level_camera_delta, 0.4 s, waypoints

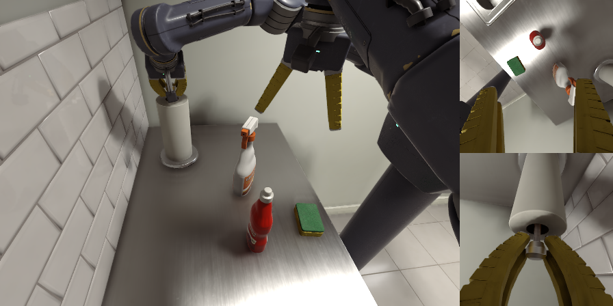R -168 293 639, -12 80 59, -98 0 -19, 22. L 141 214 369, 0 100 0, -93 0 38, 110. Camera 1486, 3 65 76, 100 -5 0

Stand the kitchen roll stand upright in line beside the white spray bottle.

R566472520500500500478 L501500500500500500499
